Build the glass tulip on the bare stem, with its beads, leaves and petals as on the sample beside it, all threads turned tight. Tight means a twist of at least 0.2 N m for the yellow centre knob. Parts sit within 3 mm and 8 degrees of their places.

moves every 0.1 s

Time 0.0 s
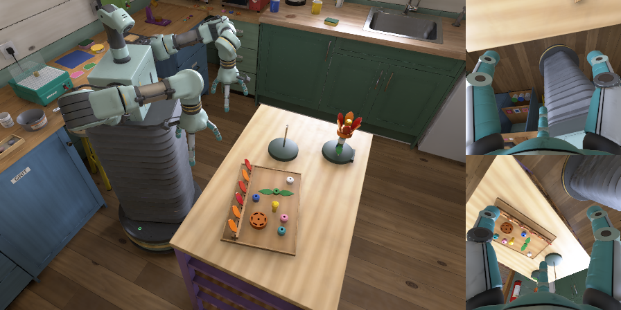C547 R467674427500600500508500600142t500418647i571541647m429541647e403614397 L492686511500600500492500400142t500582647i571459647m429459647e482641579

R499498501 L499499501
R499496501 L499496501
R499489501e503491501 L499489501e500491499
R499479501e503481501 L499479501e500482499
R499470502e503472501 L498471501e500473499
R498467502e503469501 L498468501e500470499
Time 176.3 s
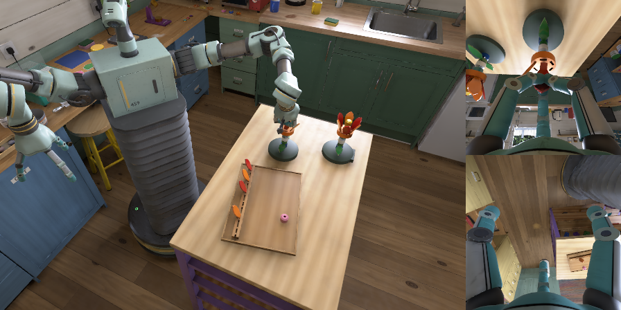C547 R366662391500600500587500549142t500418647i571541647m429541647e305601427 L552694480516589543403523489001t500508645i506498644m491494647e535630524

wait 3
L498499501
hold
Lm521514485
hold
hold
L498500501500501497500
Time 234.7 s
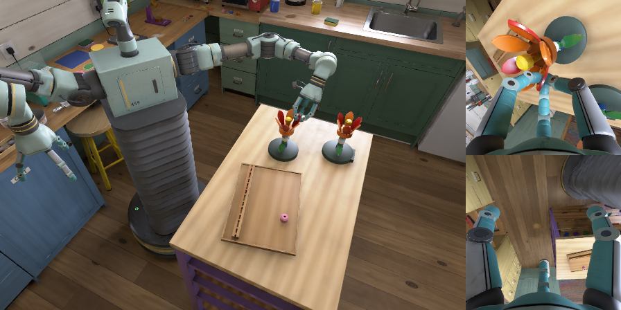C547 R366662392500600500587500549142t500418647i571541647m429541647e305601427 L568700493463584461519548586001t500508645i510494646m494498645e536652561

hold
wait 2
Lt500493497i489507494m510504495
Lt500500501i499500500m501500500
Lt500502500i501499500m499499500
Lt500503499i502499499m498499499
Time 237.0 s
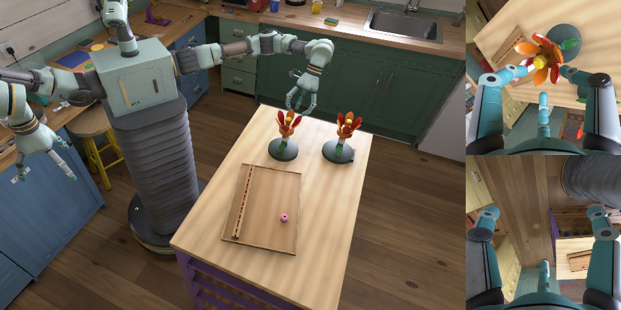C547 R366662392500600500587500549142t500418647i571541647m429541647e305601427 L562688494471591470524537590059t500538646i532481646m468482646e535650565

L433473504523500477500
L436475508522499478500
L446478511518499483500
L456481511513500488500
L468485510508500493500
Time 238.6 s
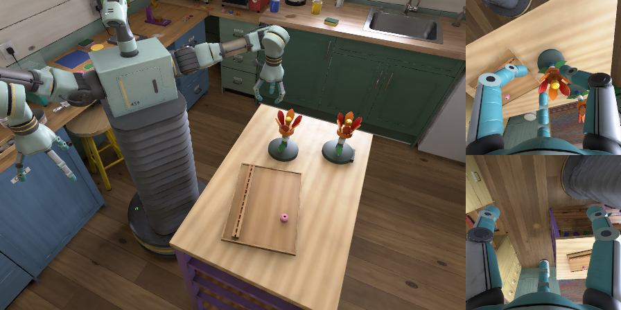C547 R366662392500600500587500549142t500418647i571541647m429541647e305601427 L535677499500600500529500596060t500538646i533481646m467481646e534645564

done
